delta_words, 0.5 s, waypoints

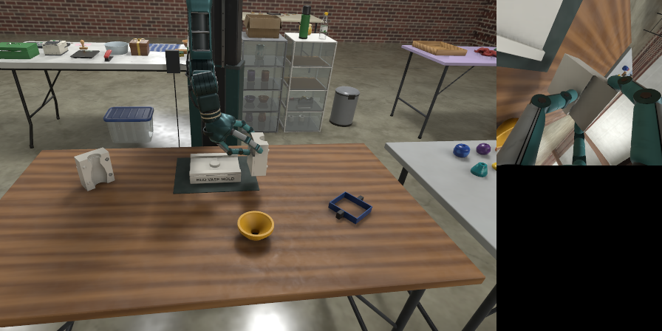R 24 483 859, 76 64 10, 63 -77 12, 70, tips 0 -13 153, 51 29 153, -50 29 154. Base. Camera 623, 2 54 84, 100 -5 0

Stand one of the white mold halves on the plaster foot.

R left 132 up 12 away 43 tipnear 2 cw 1 tipright 1 close 15i484490499m516490499
